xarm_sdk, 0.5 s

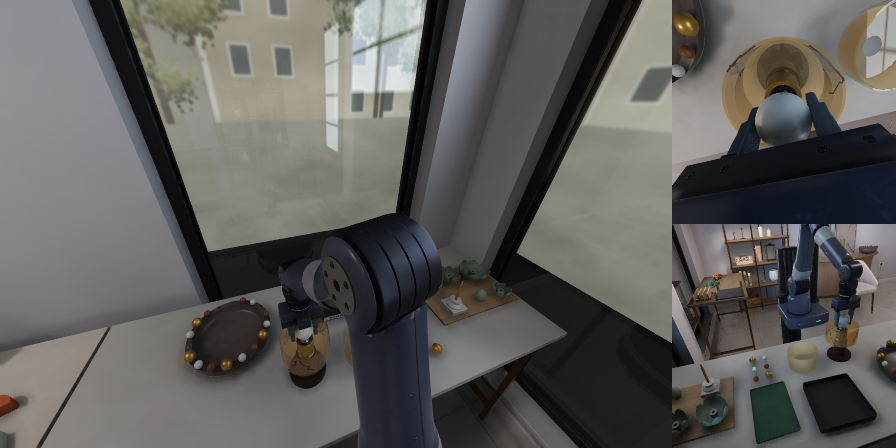R 437 78 187, 0 -1 -100, 0 -100 1, 54. Base. Camera 26 124 775, 82 -28 -50, -33 -95 0
arm.set_servo_cartesian([436.7, 78.4, 187.1, 179.3, -0.3, 0.0])
arm.set_gripper_position(418)
base.move(0.0, 0.0, 0.0)

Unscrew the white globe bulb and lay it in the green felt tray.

arm.set_servo_cartesian([437.8, 73.8, 236.9, 179.2, -0.2, -6.8])
arm.set_gripper_position(372)
base.move(0.1, -0.1, 0.0)
